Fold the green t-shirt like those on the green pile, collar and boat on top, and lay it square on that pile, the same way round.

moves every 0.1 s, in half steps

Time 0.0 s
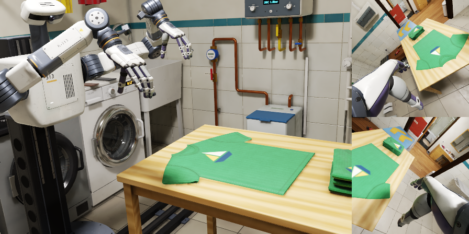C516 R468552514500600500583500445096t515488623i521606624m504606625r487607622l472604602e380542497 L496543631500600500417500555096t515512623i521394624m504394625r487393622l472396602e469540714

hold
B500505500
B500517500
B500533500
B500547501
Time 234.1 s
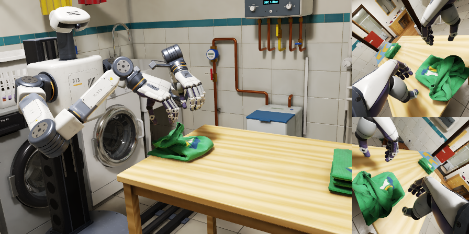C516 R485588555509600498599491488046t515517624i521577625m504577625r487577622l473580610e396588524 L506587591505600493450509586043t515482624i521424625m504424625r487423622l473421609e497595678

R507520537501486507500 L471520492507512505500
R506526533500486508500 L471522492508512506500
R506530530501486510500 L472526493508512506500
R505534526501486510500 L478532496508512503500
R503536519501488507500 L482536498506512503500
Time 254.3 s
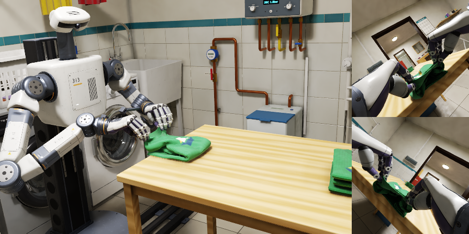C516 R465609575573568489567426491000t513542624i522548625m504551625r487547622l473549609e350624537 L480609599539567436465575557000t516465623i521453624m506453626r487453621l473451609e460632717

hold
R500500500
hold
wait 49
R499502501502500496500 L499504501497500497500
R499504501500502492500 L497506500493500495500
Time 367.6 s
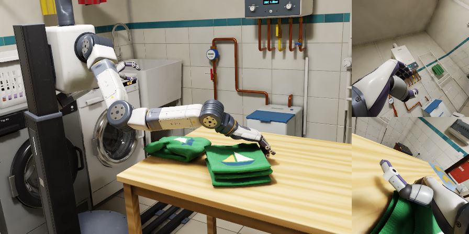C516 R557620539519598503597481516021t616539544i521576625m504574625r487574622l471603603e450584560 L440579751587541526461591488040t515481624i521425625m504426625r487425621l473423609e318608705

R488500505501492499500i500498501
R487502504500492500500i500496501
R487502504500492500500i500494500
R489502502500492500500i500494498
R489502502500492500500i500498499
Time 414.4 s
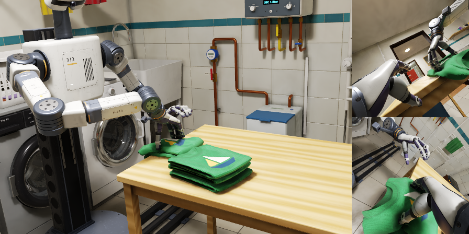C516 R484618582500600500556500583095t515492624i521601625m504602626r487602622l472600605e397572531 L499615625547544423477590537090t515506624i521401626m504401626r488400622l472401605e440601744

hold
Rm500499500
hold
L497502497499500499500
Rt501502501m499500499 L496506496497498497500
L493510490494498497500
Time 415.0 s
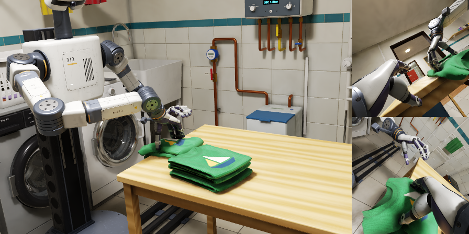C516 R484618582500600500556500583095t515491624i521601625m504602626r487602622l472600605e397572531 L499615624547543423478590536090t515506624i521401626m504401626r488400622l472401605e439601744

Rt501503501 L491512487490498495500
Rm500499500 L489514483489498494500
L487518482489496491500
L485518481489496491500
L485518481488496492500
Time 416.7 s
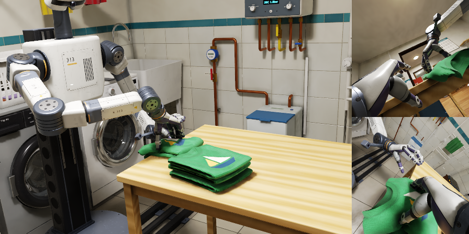C516 R484618582500600500556500583094t515492624i521602625m504601626r487602622l472600605e397572531 L493621617555525420486597520096t515510624i521398625m504396625r488395622l472397603e436611734

R500486500 L501504499i500497499m500496500
R500478500 L500504500l500499500
R500470500t501501500 L497506500
R500466500 L499506499
R500464500t499499500 L497506497499500499500
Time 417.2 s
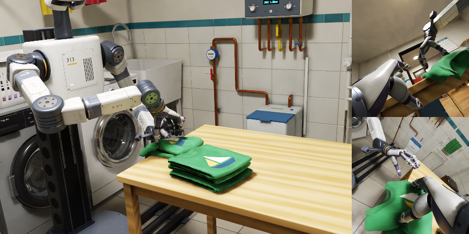C516 R484611582500600500556500583092t516494625i521602625m504601626r487602622l472600605e397570531 L493623617555525420486597520096t515512623i521394624m504394626r488393622l472396602e436611733

R500462500t499498500 L499506496
R501462499 L496506496
R500462500 L496506493
R499468499503504497500 L495504491
R497472497506510495500 L493502490
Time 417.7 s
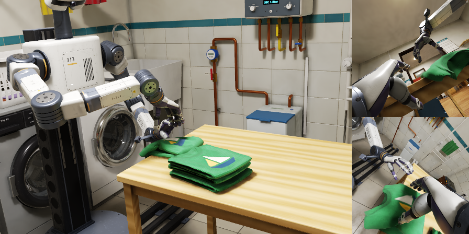C516 R484602582501600501557498582094t516492624i521602625m504601626r487602622l472600605e398566529 L492624615555524420487597520096t515512623i521394624m504394626r488393622l472396602e436612732

R493482493508516490500 L493500490
R489486491509520489500 L492500488
R485490487510520488500e453506475 L492500485
R481490482510520488500 L491500484
R477492478509522489500 L489500483
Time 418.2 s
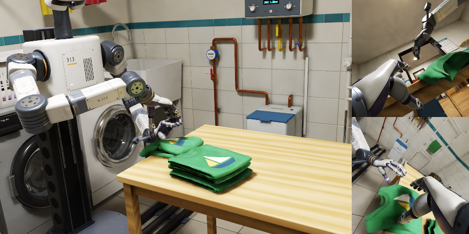C516 R481599579512599508569486571094t516492624i521602625m504601626r487602622l472600605e388567524 L490624612555524420487597520096t515512623i521394624m504394626r488393622l472396602e435614729

R474492475510522491500 L488500481
R473492473510520491500 L487500480
R473494473509520489500 L487500480
R473496473508518490500 L488500481
R473498473508516490500 L490500480
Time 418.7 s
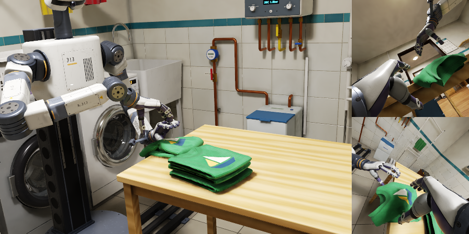C516 R474597572522597513579475556094t516492624i521602625m504601626r487602622l472600605e373570519 L487624607555524420487597520096t515512623i521394624m504394626r488393622l472396602e433616725

R473498473509516492500 L490500480
R473498473509516492500 L490500480
R473498473507516493500 L487500480
R471500475506514492500 L487500480
R473500476505512493500 L489500483
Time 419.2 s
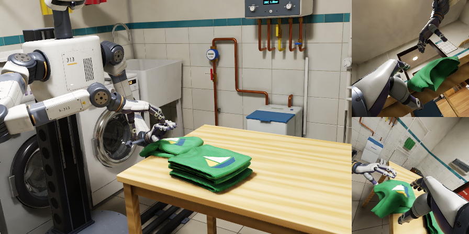C516 R468597567530594515583466545094t516492624i521602625m504601626r487602622l472600605e359571517 L484624602555524420487597520096t515512623i521394624m504394626r488393622l472396602e430619721

R478500479505510493500 L492500485
R485500484504508496500 L495502488
R491500490503506497500 L496502493
R495500494 L499500496
hold
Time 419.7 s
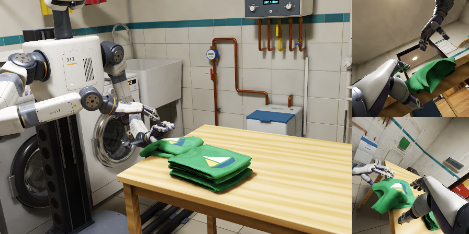C516 R465597563535592516584462538094t516492624i521602625m504601626r487602622l472600605e352571517 L483624599555524420487597520096t515512623i521394624m504394626r488393622l472396602e429620719

hold
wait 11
R496500498500502497500t500497499i500503499m500504500r500504500l500504498
R489502494502506493500t500495499i500504499m500505500r500505500l500505497
R482504489503510489500
R477508486503512486500
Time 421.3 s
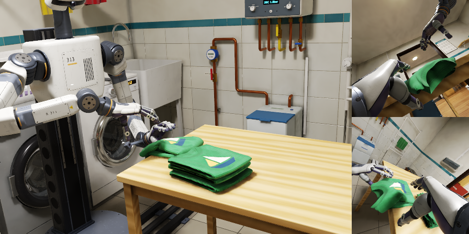C516 R463597562539591516584458535096t515488623i521606624m504605626r487607622l473603603e348572518 L483624599555524420487597520096t515512623i521394624m504394626r488393622l472396602e429620719

R475510485504514480500
R472512485504516478500l499502499
R471514486504518478500
R472516487505518479500
R475520490505518476500
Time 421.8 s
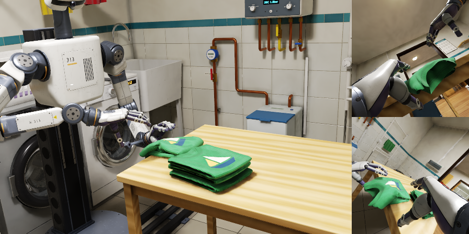C516 R457599558556582512579443522096t516488623i521606624m504606626r487607622l472604602e333577522 L483624599555524420487597520096t515512623i521394624m504394626r488393622l472396602e430620719

R479520492505518476500
R480522493504518478500
R483522494504518478500
R486526494504518478500
R489528497504518478500
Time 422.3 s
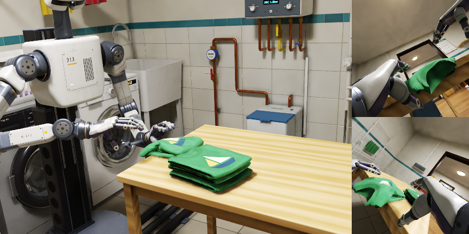C516 R453604556573568505568427507096t516488623i521606624m504606626r487607622l472604602e321594538 L483624599555524420487597520096t515512623i521394624m504394626r488393622l472396602e430620719

R492528500504518478500
R494528500504518478500
R497530500502516476500
R499534501498514474500
R498538504497514473500
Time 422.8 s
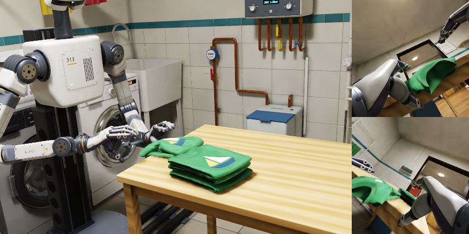C516 R452611555585552495552414497096t516488623i521606624m504606626r487607622l472604602e317611562 L483624599555524420487597520096t515512623i521394624m504394626r488393622l472396602e430620719

R500538506497514473500
R502542509497512473500
R505544509495512474500
R505542509498510477500
R504534507499510482500
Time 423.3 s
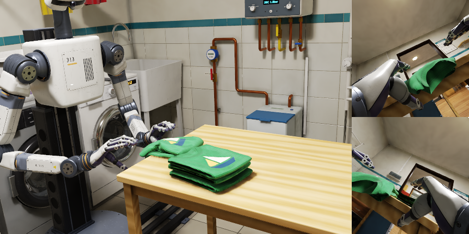C516 R452620556593533485533406496096t516488623i521606624m504606626r487607622l472604602e321620582 L483624599555524420487597520096t515512623i521394624m504394626r488393622l472396602e429620719

R503524506499506487500
R503516506499504493500
R503506503499502496500
R501502501
hold
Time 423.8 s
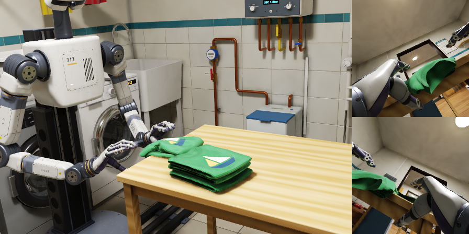C516 R453624558595524480524403495096t516488623i521606624m504606626r487607622l472604602e325622587 L483624599555524420487597520096t515512623i521394624m504394626r488393622l472396602e429620719

hold
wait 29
R503500503
R505500509
R511500515
R515502519
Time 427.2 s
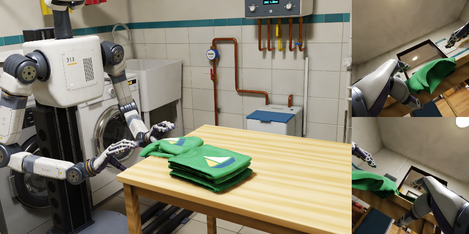C516 R454624559595524480524403495096t516488623i521606624m504606626r487607622l472604602e325622588 L483624599555524420487597520096t515512623i521394624m504394626r488393622l472396602e429620719

R516502523
R519502526
R520500528
R520500528
R520500528
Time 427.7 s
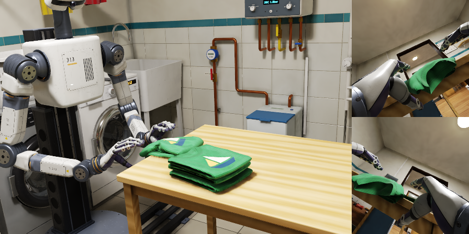C516 R459624565595524480524403495096t516488623i521606624m504606626r487607622l472604602e329624592 L483624599555524420487597520096t515512623i521394624m504394626r488393622l472396602e429620719

R520500528
R520500528
R520500528
R519500523
R515500519
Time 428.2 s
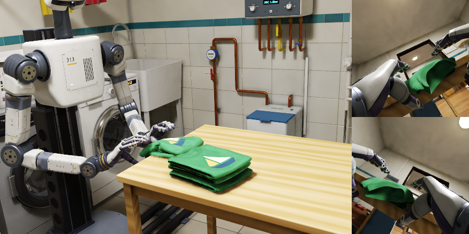C516 R464624572595524480524403495096t516488623i521606624m504606626r487607622l472604602e334625597 L483624599555524420487597520096t515512623i521394624m504394626r488393622l472396602e429620719

R509502513
R505502509
R503500506
hold
R500500500
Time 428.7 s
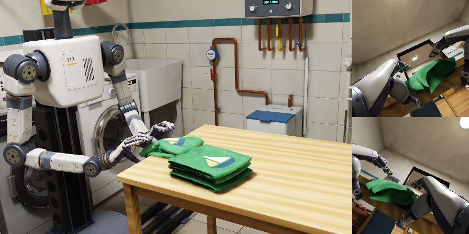C516 R465625574595524480524403495096t516488623i521606624m504606626r487607622l472604602e335625598 L483624599555524420487597520096t515512623i521394624m504394626r488393622l472396602e429620719

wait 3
Rt499509501i500496501m500496499r500495500l500497502 Lt500491502i500504501m500505500r500505500l500503502
Rt499517501i500488501m500489499r500488500l501491505 Lt500482502i500512501m500512500r500512500l500508504
R500498500i500486501m500488500r500488500 Lt500483502i500514501m500511500r500511500l500508504
Rt500512500i500489500m500487500r500488500l500491504 Lt500488500i500511500m500511500r500511500l500508504
Rt500514500i500489500m500487500r500488500l500491503 Lt500489500i500511500m500512500r500511500l500506503
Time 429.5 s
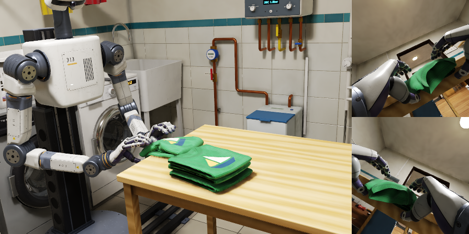C516 R465624574595524480524403495072t515505624i521591626m504592625r487593622l472595607e335625598 L483624599555524420487597520071t515494625i521409626m504407626r488406622l472405607e429620719

Rt500514500i500489500m500488500r500488500l500491502 Lt500488500i500511500m500512500r500511500l500516502
Rt500506500i500489500m500488500r500488500l500486501 Lt500489500i500511500m500512500r500511500l500511501
Rt500503500i500494500m500495500r500495500l500489500 Lt500497500i500505500m500510500r500511500l500511500
Rt500502500i500495500m500495500r500495500l500496500 Lt500498500i500505500m500505500r500505500
Ri500496500m500497500r500496500l500498500 Lm500501499r500507500l500506500
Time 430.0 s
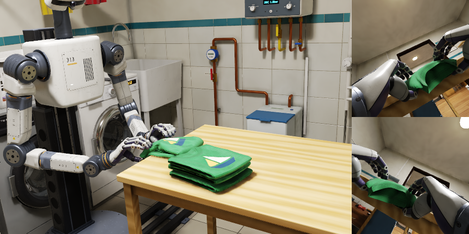C516 R465624574595524480524403495045t515517624i521577626m504577625r487578622l472578609e335625598 L483624599555524420487597520044t515483625i521423626m504424626r488423622l472422609e429620719

Rt500504500m500499500r500493500l500496500 Lt501487498i500509499m500503499r500506500l500505500
Rt501518497i500489498m500495499r500494500l500494500 Lt501497499i500503499m500502499r500506500l500504500
Rt503530492i500483496m500491498r500495500l500495500 Lt501490498i500507499m500505500r500505500l500505500
R501498499t502521494i500487497r500495500l500495500 L501498499t501489498i500507499m500506500r500504500l500505500
R504498499t500505499i500495500m500495500r500494500l500494500 L501496499t500493499i500505500m500504500
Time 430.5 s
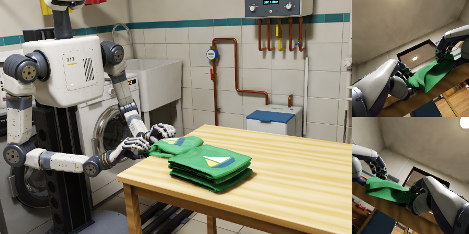C516 R465624574595524480524403495008t517542619i521562623m504568623r487569622l472571609e335625598 L483624599555524420487597520025t516471623i521433624m504429625r488432622l472430609e429620719

R504496499t499494503i500500501r500494500l500493500 L501496499t500499500m500503500r500504500l501504500
R504496499t499492503m500498501r500495500 L501496499i500501500m500502500r500505500l501504500
R503494497r500496500l500496500 L503496497t499503501
R503496497t500495502i500501501r500497500l500497500 L502496496t500503501i500500501l500502500
R504496496t500496501 L502496496
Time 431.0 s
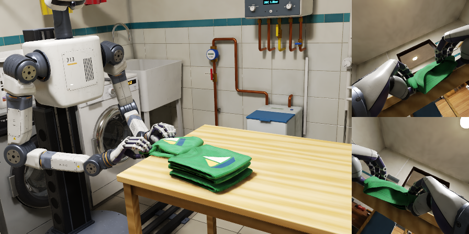C516 R466623574595524480524403495015t516533623i521562624m504565625r487561622l472563609e336625598 L483623599555524420487597520022t515471623i521435625m504432625r488437622l473435609e430620719

R506496497r500498500 L503496497m500501500r500501500l500501500
R504496499t500498501l501499500 L503496497r500502500l500502500
R504496499 L503496497
R504494499t500499501 Lt499501501
R504494496r500499500l500499500 L501496499
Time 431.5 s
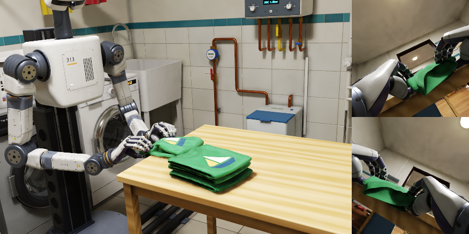C516 R467622573595524480524403495019t516530624i521563625m504565624r487559622l473562609e337626597 L484622598555524420487597520024t515473624i521434626m504433625r488439622l473437609e430620718

R503496497m500499501 L501496499
R503496497 L503496497t500499500i500501500m500502501r500501500l500501500
hold
Rm500499500r500499500l500499500 Lr500502500l500501500
Lt500498500i500502500m500501500l500502500
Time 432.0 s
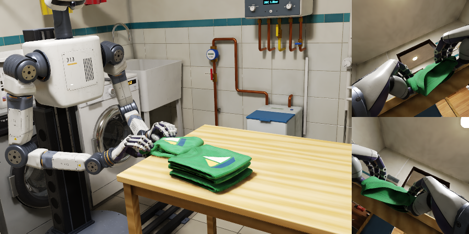C516 R468621573595524480524403495019t516529624i521563625m504564625r487558622l472560609e337626597 L484621598555524420487597520022t515472625i521436626m504435626r488441622l472439609e430620718

Lm500501500
Lr500501500
Lt500499500i500501500m500502500r500502500l500501500
Lt500499500i500501500l500501500
R500500500500498500500 Lt500498500i500502500l500501500
Lm500501500l500501500
Lm500501500r500501500l500501500
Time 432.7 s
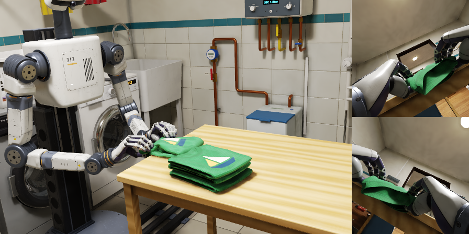C516 R468621573595524481524403495019t516529624i521563625m504564625r487558622l472560609e337626596 L484621598555524420487597520016t515470625i521438626m504438626r488443622l472441609e430620718

Lt500498500i500502500m500502500r500502500l500502500
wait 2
Lt500498499i500502499m500502499r500502500l500501500
Ll500501500
Rt499492502i500508503m499509502r499510502l498509502 Lm500501500l500501500
R500502500t499474502i500523503m499523503r500524504l498527500
R499502501t500463498i500538499m500537500r500536501l499535496
